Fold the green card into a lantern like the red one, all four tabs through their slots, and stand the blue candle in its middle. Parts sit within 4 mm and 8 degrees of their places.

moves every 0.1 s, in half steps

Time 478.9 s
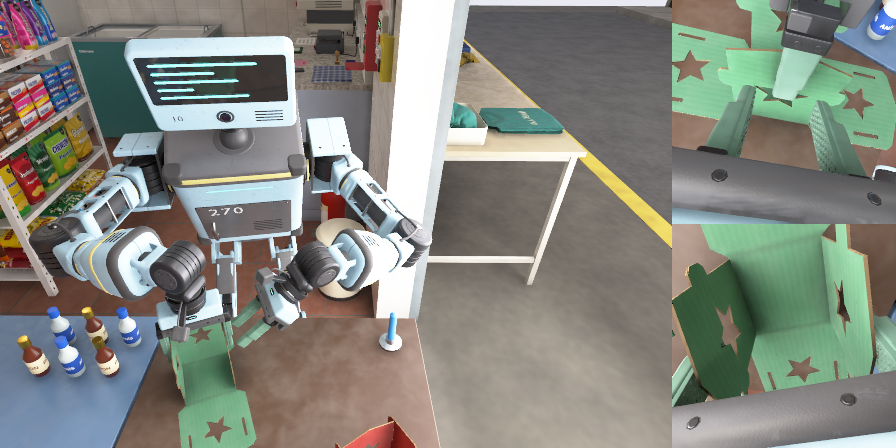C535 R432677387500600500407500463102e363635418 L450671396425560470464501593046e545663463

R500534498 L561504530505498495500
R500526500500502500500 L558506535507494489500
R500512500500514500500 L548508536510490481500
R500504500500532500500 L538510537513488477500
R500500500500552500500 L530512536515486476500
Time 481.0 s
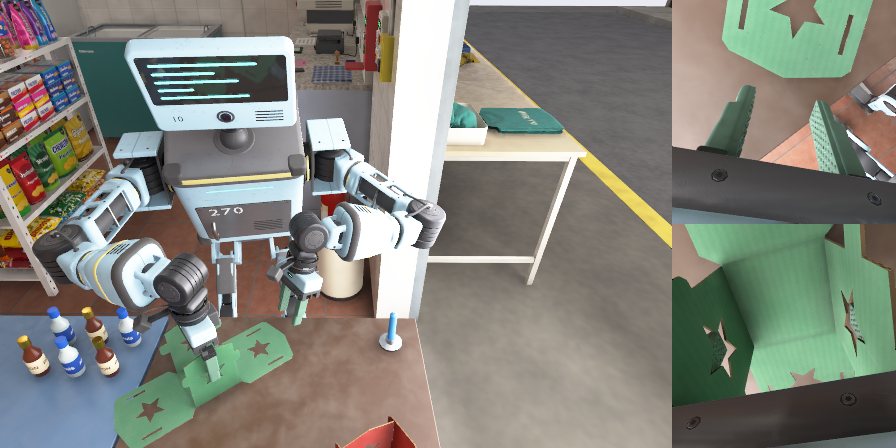C535 R432683387500600500440500580102e362639418 L472686420479596482438500578046e551650464

R498504500500496500500 L497530496519502474500
R498506500 L496536498522502472500
R500508500 L497540496519500476500
R500510500 L497540496514500482500
R500510500 L498532498507500489500
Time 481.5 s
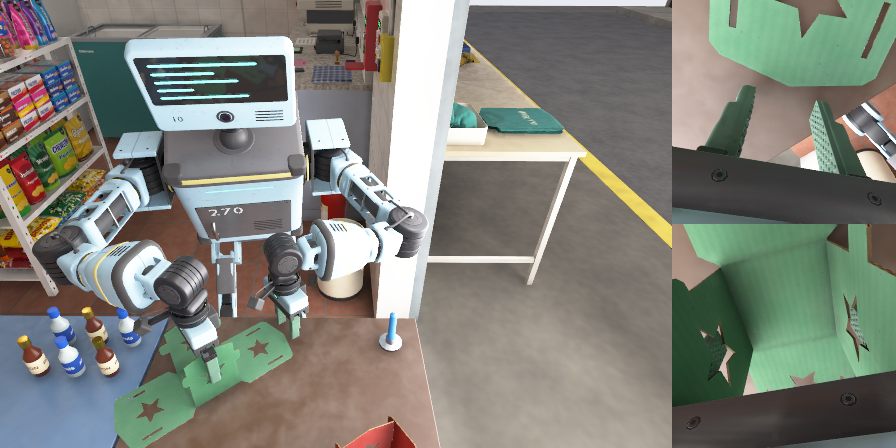C535 R431684387500600500439500579102e362640418 L471695419500600500439500579046e539650455

R500510500 L498522498
L500510498
L500504500502500500500
hold
hold
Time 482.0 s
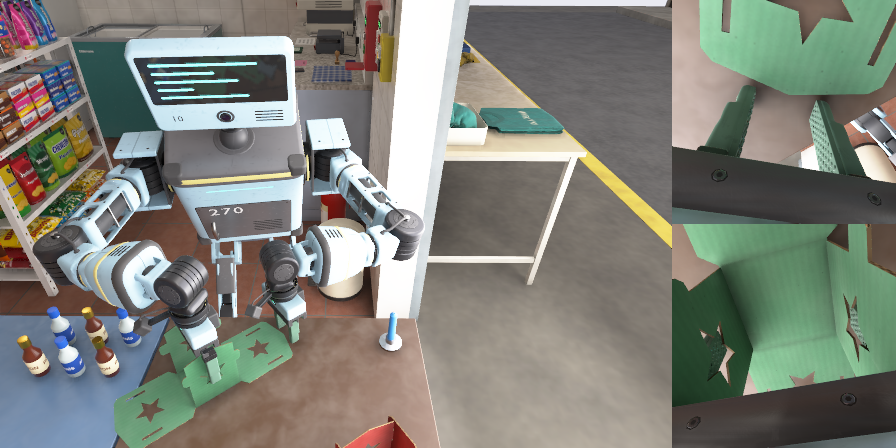C535 R431684387500600500439500579102e362640418 L471698419502600501439500579046e538651454

L493504495
L487504494
L487504494
L491502495498500502500
L495496495493498505500
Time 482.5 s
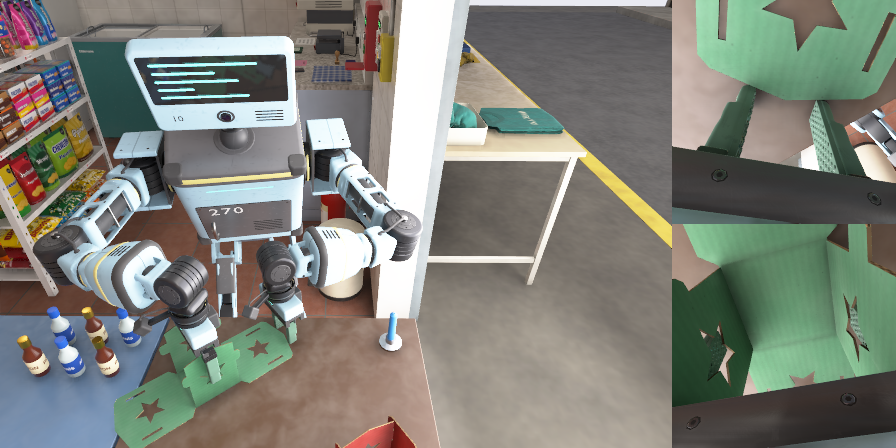C535 R431684387500600500439500579102e362640418 L469698418502600502439500579046e536651453

L495486495489498511500
L493470495486500518500
L491456493483502522500
R502510502 L485446490481502526500
L480442485478500528500
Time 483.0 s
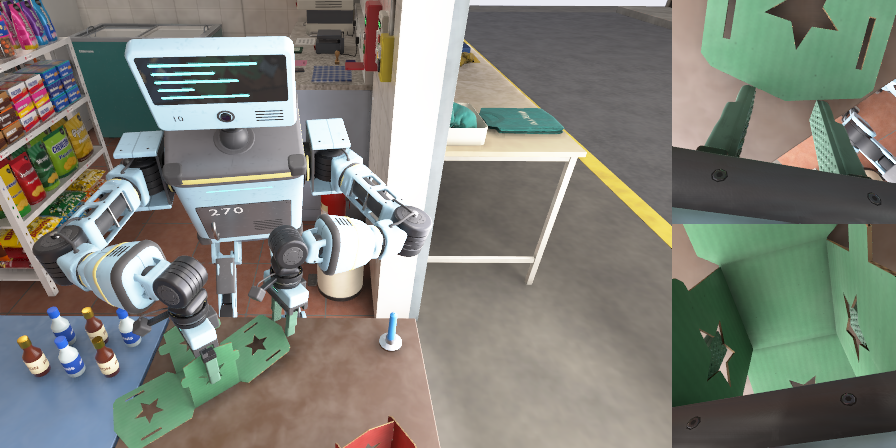C535 R431684387501600500439500579102e362640418 L468689417487599489438500579047e543650457

L472442478476500531500
L465444473474502533500
L462450469473502535500e516506514
Re500500500 L458454467473502535500
L456462464471500535500
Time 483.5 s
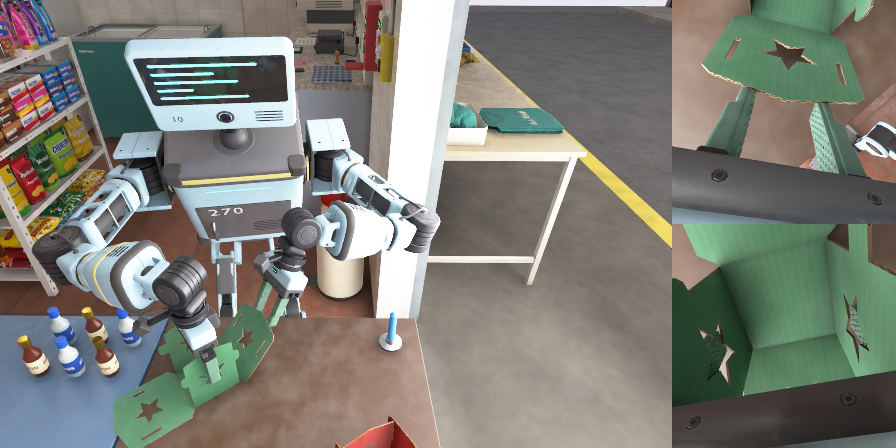C535 R431684387501600500439500579102e362640418 L459675410459585468439500579046e547651461

L454470464473500535500
L458478467476500531500
L462484467479500526500
L465492471483500520500
L471496476488500515500
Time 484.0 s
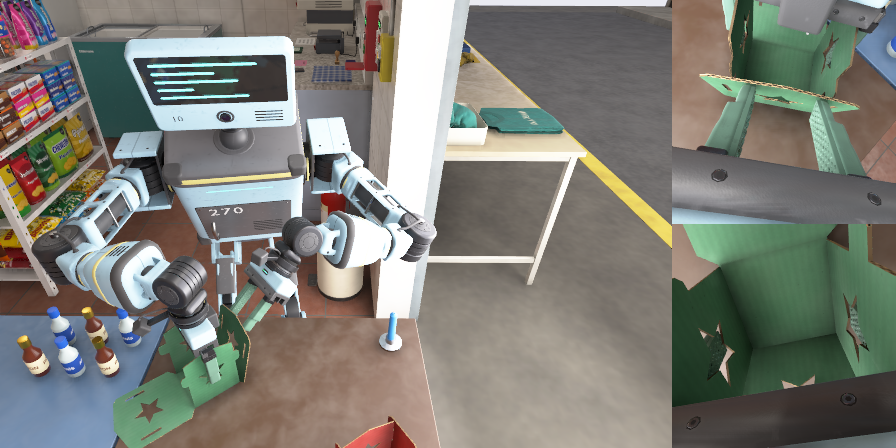C535 R431684387501600500439500579102e362639418 L448669401439563452438501579046e546660462

L474496481490500513500
L478498483493502511500
L482500484495500505500
L486502486498500502500
L489502491
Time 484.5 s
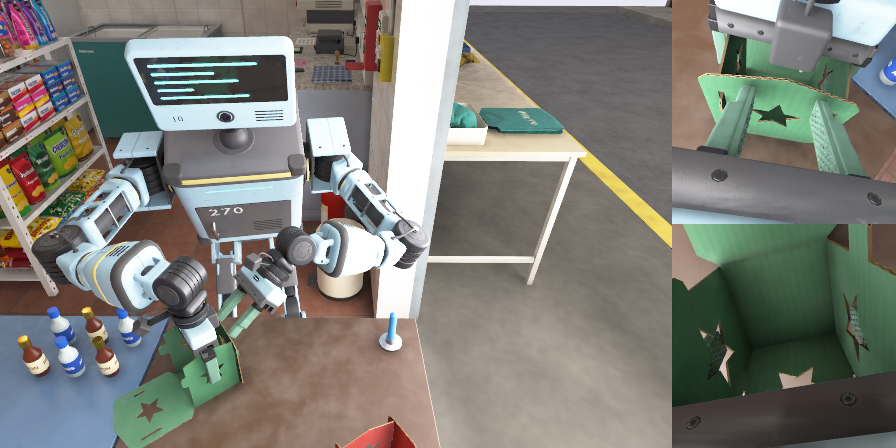C535 R431684387501600500439500579102e362639418 L442669397435556449439500579046e542663461

L498500498
L522500517
L546502536
L539502529
L513500512
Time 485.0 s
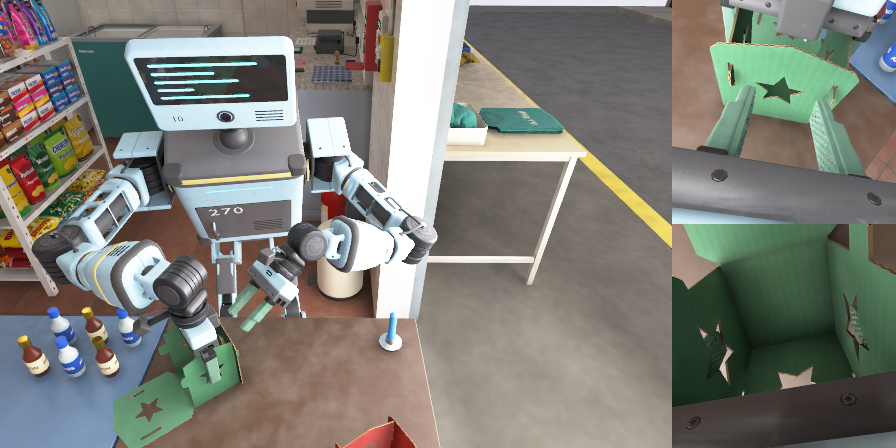C535 R431684387501600500439500579102e362639418 L448669402435555449439501579046e548664466

L500500500
hold
hold
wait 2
L502502498
hold
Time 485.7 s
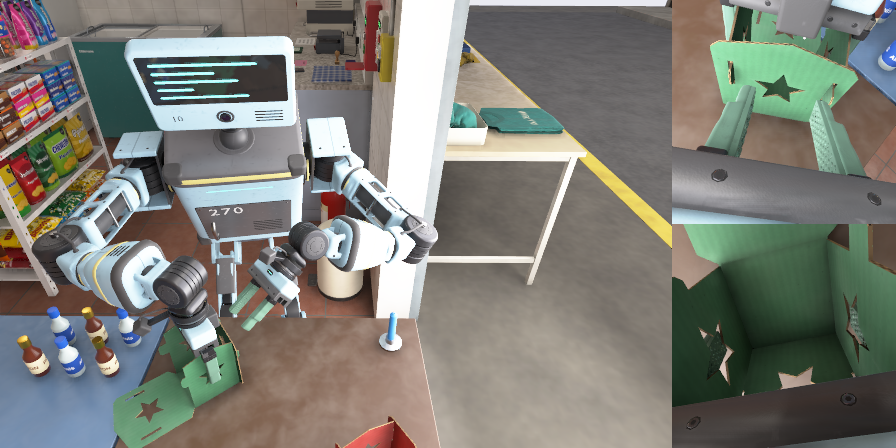C535 R431684387501600500439500579102e362639418 L448669402434556449439501579046e548664466

hold
hold
R502500500 L515502512502500498500
R502490500498496500500 L533504524504500497500
R502488500498478500500 L548506538509500489500e537476527
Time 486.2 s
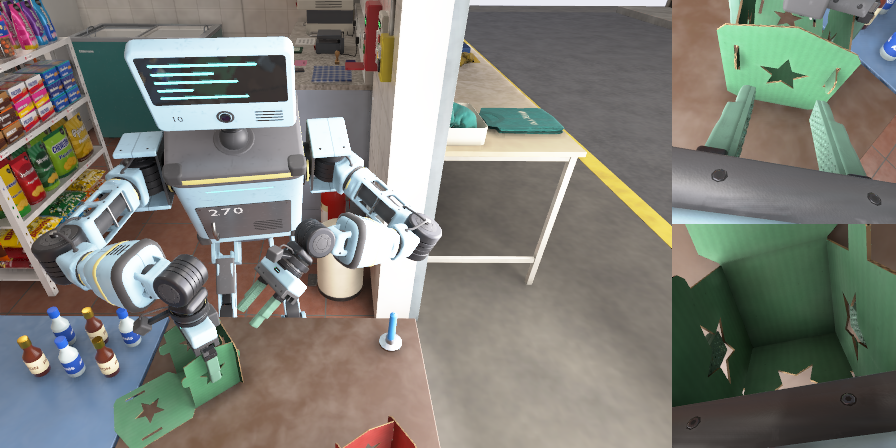C535 R432683387501600500436501577102e362639418 L453669405436558450439500579046e551663469

R500492500500454500500 L553514545515500480500e533466522
R498498500500424500500 L547518540519498474500e523466511
R500500500500402500500 L540520533522498472500
R500502500500394500500 L533522528524500473500
R500502500498390500500 L531522526524500473500
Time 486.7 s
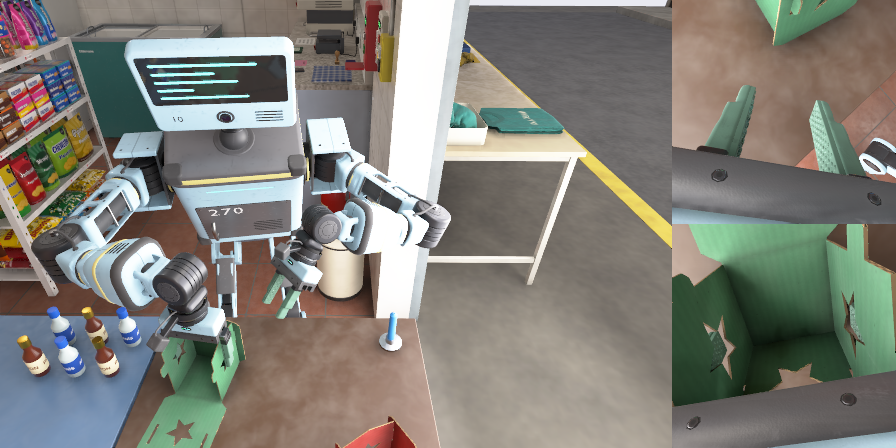C535 R432682387501600500400501507102e362638418 L465675415453580463438500579046e556655471

R500500500498392500500 L527524524522500472500
R500500500500392500500 L524526521522500472500
R500500500500392500500 L518528518519498474500
R500502500500392500500 L514530514517498478500
R500500500498392500500 L511530509512500485500
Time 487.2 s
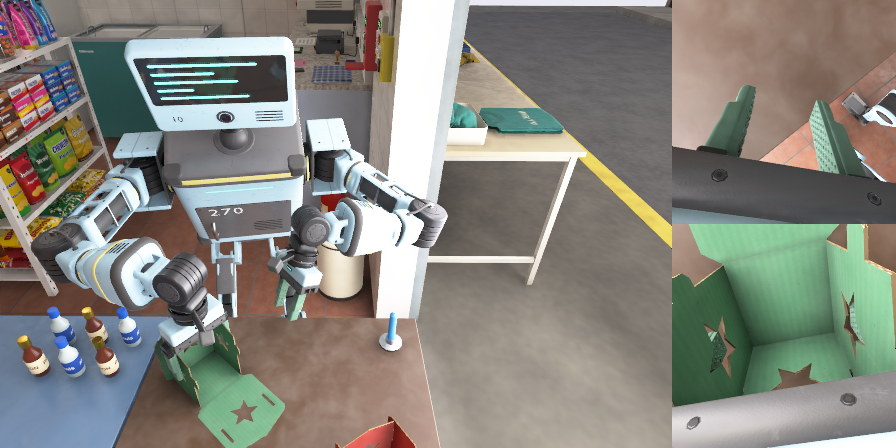C535 R431682387500600500442500419102e362638418 L470682420473594478438500578046e552651466

R500500500498392500500e498492500 L507526505507500491500
R500500500500392500500 L504516502
R500500500500392500500
R500500500500400500500
R500500500500408500500
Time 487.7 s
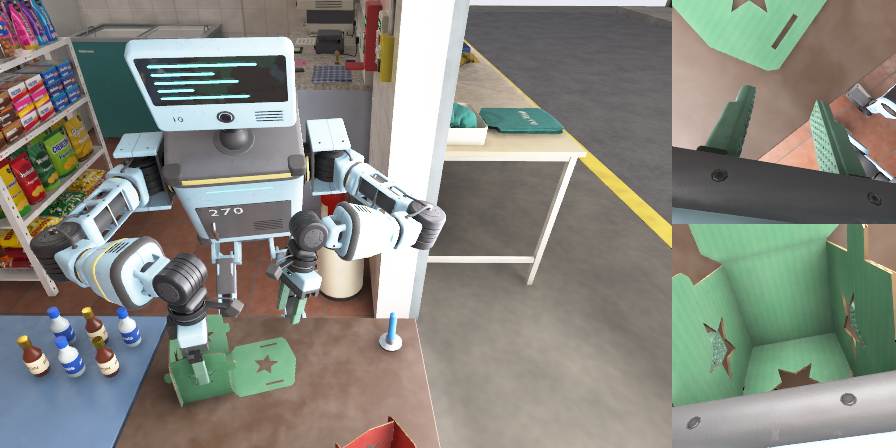C535 R431682387501600500535500407102e362637418 L471685421476595480438501578046e552651465

R500500500500426500500
R500500500498450500500
R500500500498474500500
hold
hold
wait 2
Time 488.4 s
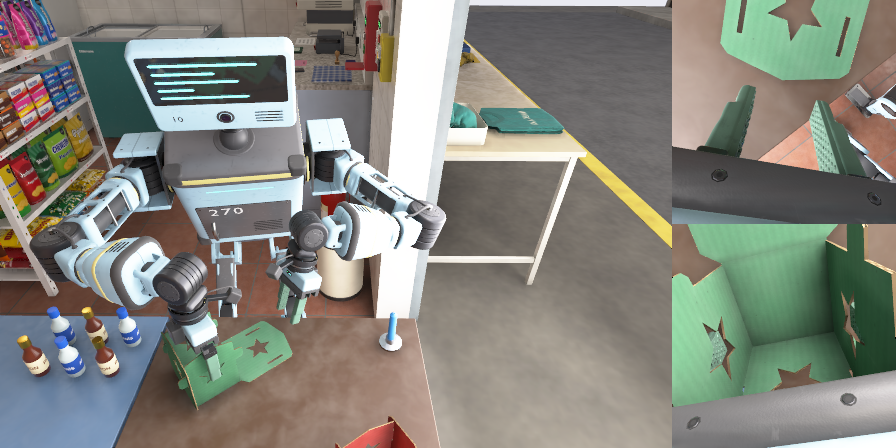C535 R431682387501600500563499422102e362637418 L471685421476595480438501578046e552651465

L498500500
hold
hold
hold
L500510500509500491500
R500502500500502500500 L498520498517500480500
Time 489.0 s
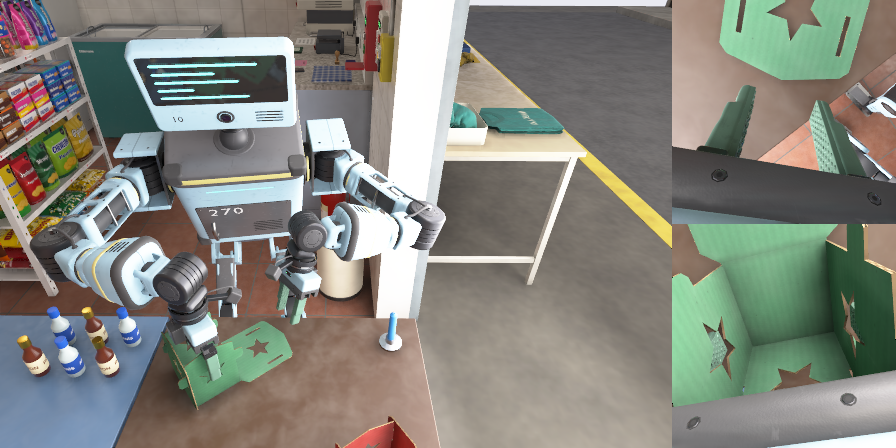C535 R432682387501600499563499422102e362637418 L471686421478596482438500578046e550651464

R500506498 L499530496519500474500
R500508498 L499536496522500472500
R500510500 L499540496519500476500
R500510500500500500500 L499538496514500482500
R500508500 L500532498509500489500
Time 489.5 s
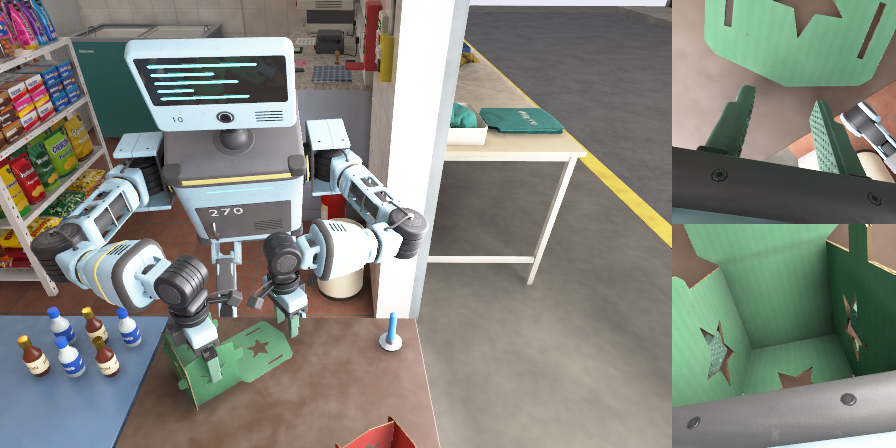C535 R432684387500600500562499422102e362638418 L470695420500600499438500578046e539651455

R500510500 L498522498
hold
L500504498
hold
hold
L495504493
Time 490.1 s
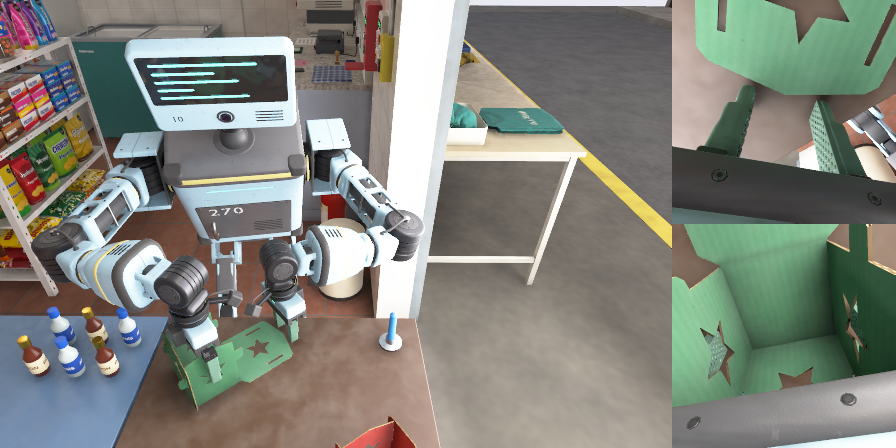C535 R432684387500600500562500422102e362638418 L470698419501600501438500578046e538652454

L489504489
L489504491498500500500
L493502493
L495496495495500505500
L495486495491500511500
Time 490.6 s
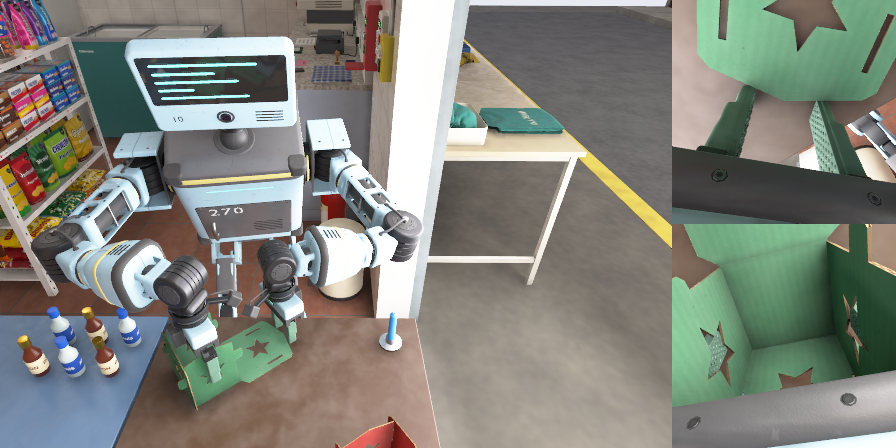C535 R431684387501600500562500422102e362638418 L469697418500600500438500579046e537652454

L495470495486500518500
L491456493481500522500e536486521
L487446490479502526500
L482442486478502528500
L472442478476500529500
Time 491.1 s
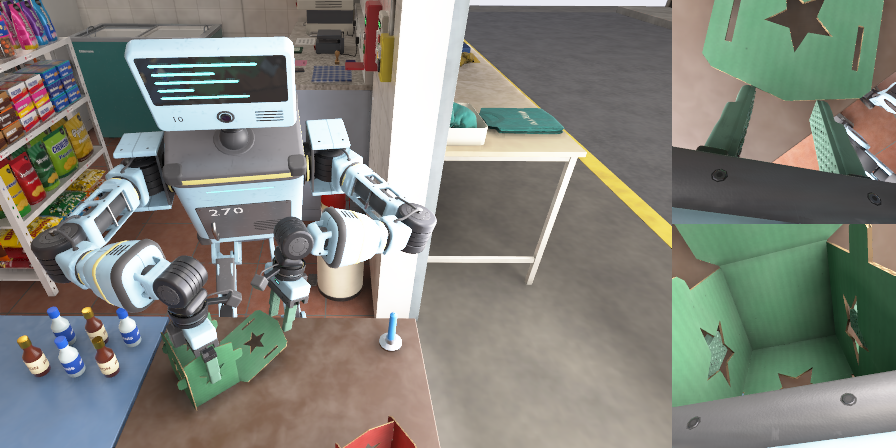C535 R431684387501600500562500422102e362638418 L466684416479596483438501579046e545649459

L465444473476500531500
L459448471473502535500
L460456467471502537500
L456464464471500535500
L454470462474500533500
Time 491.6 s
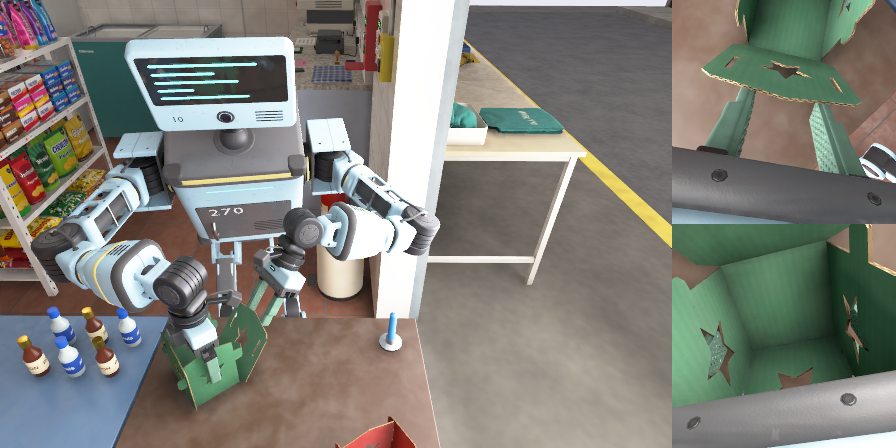C535 R431684387501600500562500422102e362638418 L455672408451578461438501579046e547653462

L456476464476502531500
L462484469481500526500
L465492471483500520500
L471496476486500516500
L476498481490500513500
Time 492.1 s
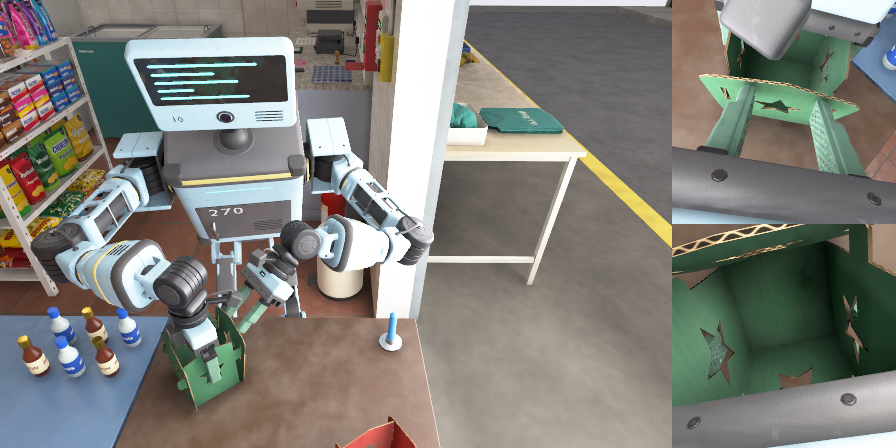C535 R431684387501600500562500422102e362638418 L445669400437559450438500579046e545662462

L478500483493500509500
L482500484495500505500
L484502486
L491502491
L498500498
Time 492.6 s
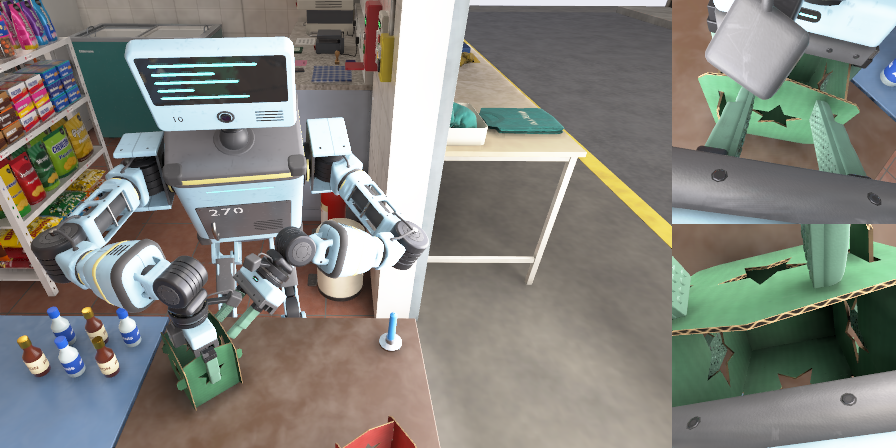C535 R431684387501600500562500422102e362638418 L442669397435556449438500579046e541664460

L522500519
L546500536e550494538
L541502529
hold
hold
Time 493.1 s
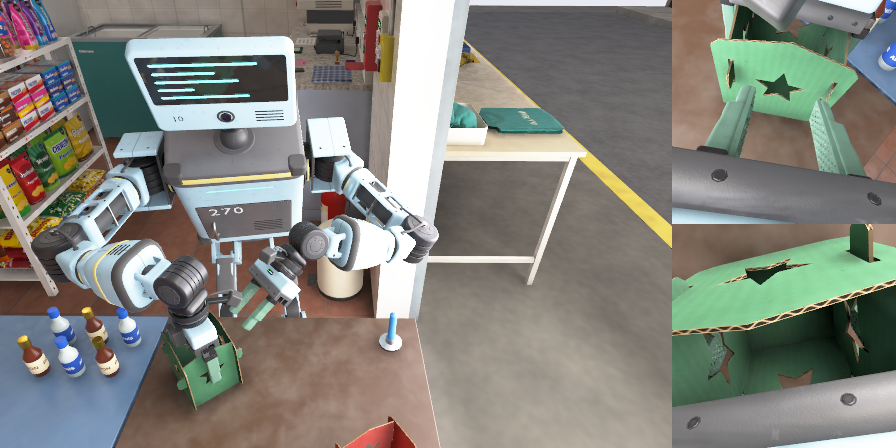C535 R431684387500600500562500422102e362638418 L449669402435556449438500579046e548663466

hold
R500492500500500500508 L526484515502498500500
R500468500 L555468529504492499500
R502426500498500500500 L581452532508480497500
R500394502498502500500 L599444531515470496500
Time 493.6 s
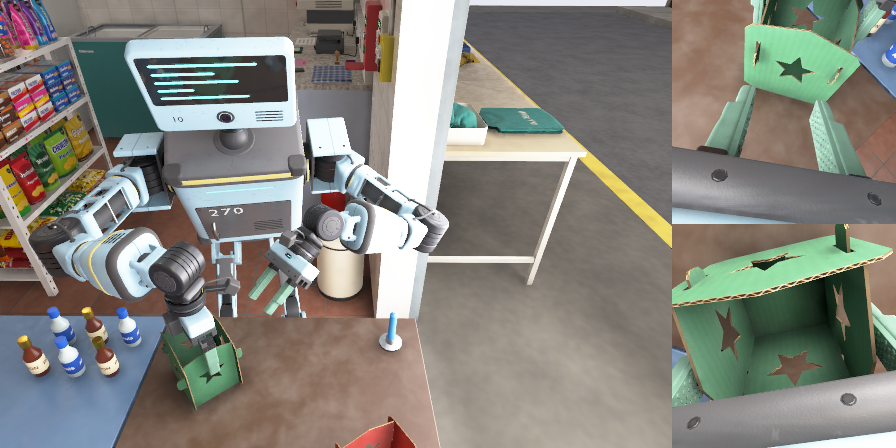C535 R432673387501600500562499422110e363634418 L462661408441559445430498572046e555659471

R489386505499510496500e493424507 L610442524521462495500e551440543
R475392507499522492500e468424514 L619446519525454493500e543434540
R446416515499546480500e423458519 L623454513527446491500
R423442523498568468500e377494529 L628464510529442492500
R408464525499582462500e358512543 L630478508533438492500
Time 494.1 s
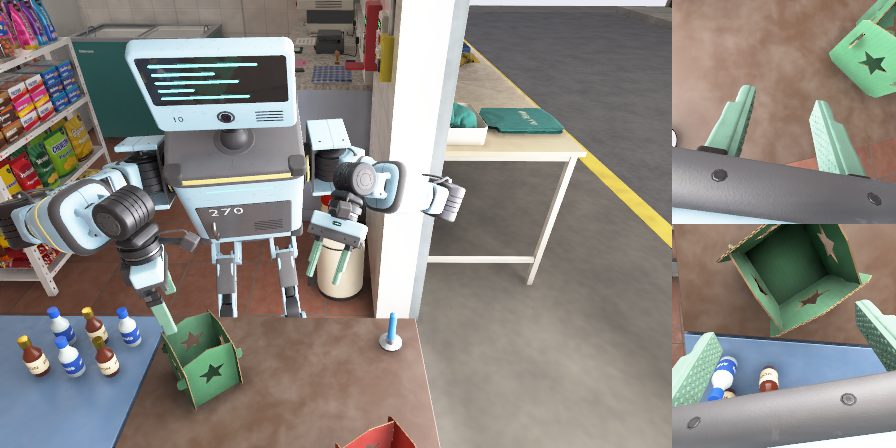C535 R421651390515599495532491406110e347621423 L492649412469574440407491536046e566643482

R408478525499584462500e362520555 L628492508533438492500
R408486525498582464500e367532568 L628512508533438490500
R406490523498582464500 L624534507532438490500
R407492521499582464500 L602558505527448491500
R411494519499576464500 L576576505521460493500
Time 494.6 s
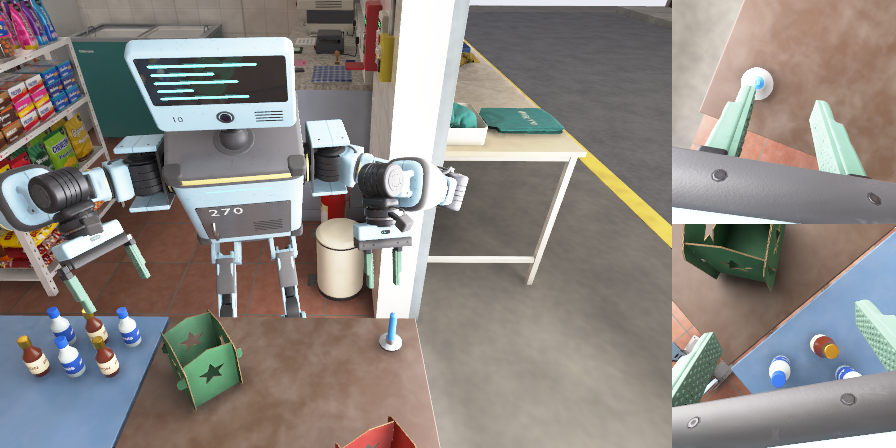C535 R393646397537587468446492416110e312628442 L525657414506591459403497477046e569639487

R425496517498562471500 L546572504513476496500
R444498511499548480500 L522556501506488497500
R473500507501524488500 L506530499
R492500501500508496500
L500502500
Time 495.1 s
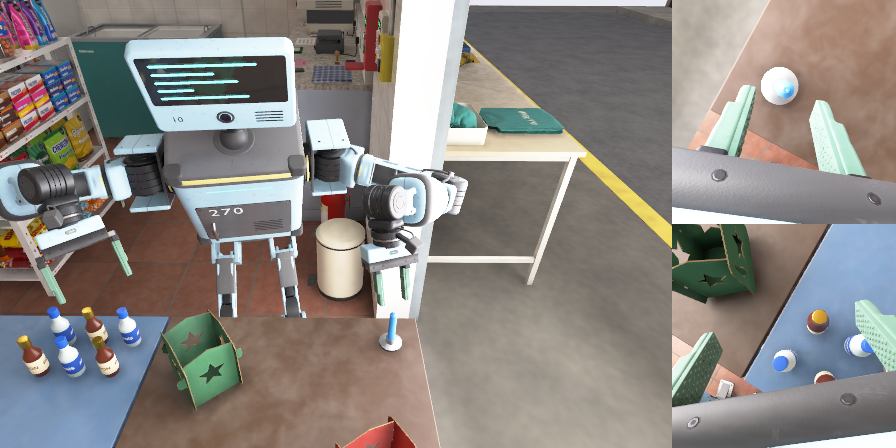C535 R383646399538581456424500435110e300631457 L530667414512593464405500469046e570643490

hold
L500504500500500500494
L499520494
L499538490
L500546488
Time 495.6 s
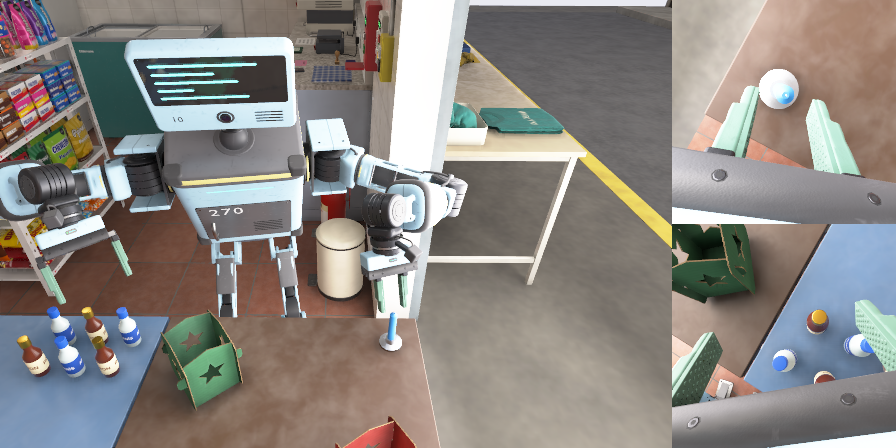C535 R383646399538581456424500435110e300631456 L530672413512593464405500469040e570645490

L502546486
L503536488
L503526492
L500514496
hold
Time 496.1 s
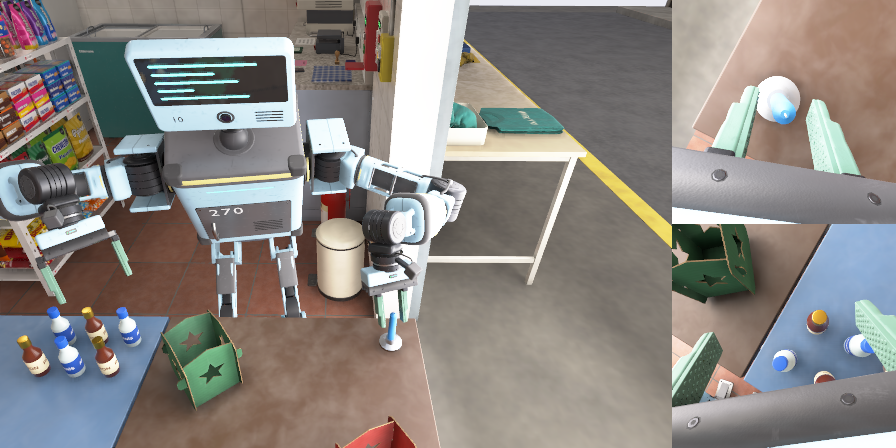C535 R383646399538581456424500435110e300631456 L530680410511593464405500469040e570648490

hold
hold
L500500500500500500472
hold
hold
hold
